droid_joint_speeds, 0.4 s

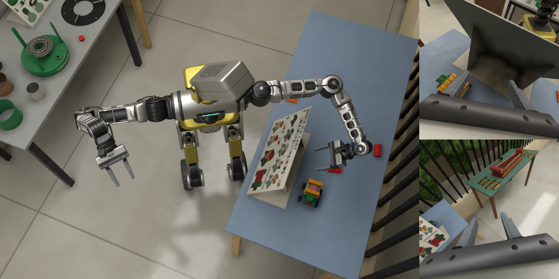R joints 137 95 -85 120 -75 81 12, 374 -356 490, 77 28 -57, 34 -94 0, 50. L joints 82 91 -96 79 -41 98 -115, 304 442 195, -14 -76 -63, -98 17 1, 84. Torso joints 389. Base. Camera 922 -57 1914, -42 2 -91, 14 99 -4

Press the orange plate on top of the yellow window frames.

[-0.01, -0.01, 0.00, 0.00, 0.00, -0.01, 0.00, 0.55, 0.00, 0.01, 0.00, 0.00, 0.00, 0.00, 0.00, 0.24, 0.000, 0.000, 0.000, 0.351]
